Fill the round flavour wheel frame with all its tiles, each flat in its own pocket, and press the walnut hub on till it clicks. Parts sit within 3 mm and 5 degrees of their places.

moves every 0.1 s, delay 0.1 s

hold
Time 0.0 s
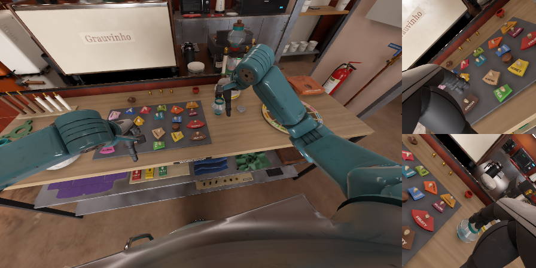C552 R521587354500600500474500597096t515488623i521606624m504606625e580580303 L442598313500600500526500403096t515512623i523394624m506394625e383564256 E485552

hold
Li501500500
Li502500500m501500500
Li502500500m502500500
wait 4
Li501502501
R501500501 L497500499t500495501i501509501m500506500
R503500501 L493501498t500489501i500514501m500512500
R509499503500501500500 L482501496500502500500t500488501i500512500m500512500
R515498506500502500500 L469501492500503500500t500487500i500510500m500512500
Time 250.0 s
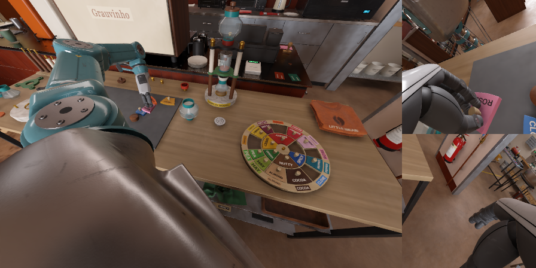C552 R622581179500600500595500532096t515488623i521606624m504606625e569583130 L435608379500600500459500591008t515466624i524443625m506443625e419540338 E552552

L526499447500493500500t501494498i499503499m500503499
L535499443500490499500t501493498
L543500443499488499500e476502472
L550500446499486499500
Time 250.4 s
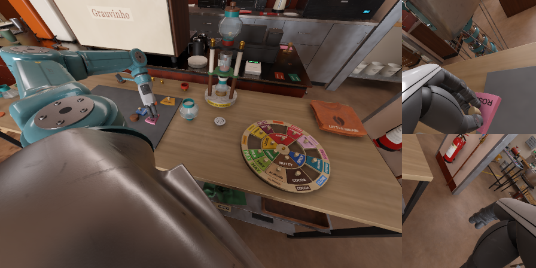C552 R622581179500600500595500531096t515488623i521606624m504606625e569583130 L445608359500600502450499587007t515465624i524443625m506443625e403539324 E552552

L556500450499484499500
L560500456499483499500
L564500461499482499500
L567500467499481499500
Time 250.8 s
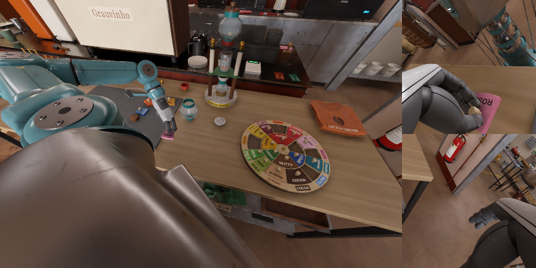C552 R622581179500600500595500532096t515488623i521606624m504606625e569584130 L468608338499600501432499574007t515465624i524443625m506443625e400539319 E552552

L569500472499480499500
L571499476499479499500
L572499479500479498500
L573500483500479498500
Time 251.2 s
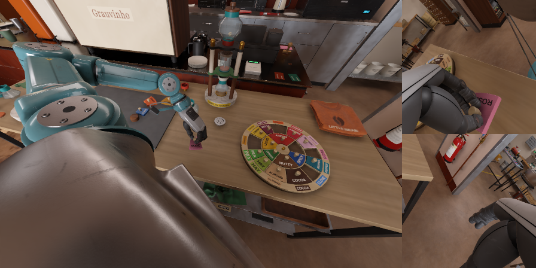C552 R622581179500600500595500531096t515488623i521606624m504606625e569584130 L497608326499600501414499552007t515465624i524443625m506443625e411539332 E552552

L574500486499478499500
L575499490500478499500e575506532
L575499492500478499500e579505524
L576499495500478498500e580507514
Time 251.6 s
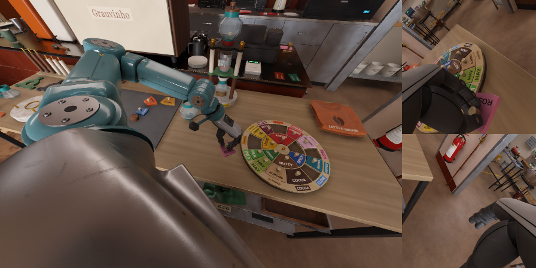C552 R622581179500600500595500531096t515488623i521606624m504606625e569584130 L527608319499600500403499523007t515465624i524443625m506443625e438542347 E552552

L576500497500478498500e580510504
L575500499501477499500e578510496
L575500500501477499500e576510488
L576500501501478499500e574508480
